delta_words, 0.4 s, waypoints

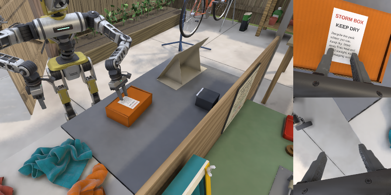R -547 688 781, 0 100 0, 46 0 -89, 68. L -136 752 912, 26 95 -17, -54 0 -84, 36. Base. Camera 1659, 0 64 77, 100 0 0

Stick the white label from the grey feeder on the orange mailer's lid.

R right 0 tipaway 0 L left 1 up 13 away 15 tipaway 0 open 6 B501500500
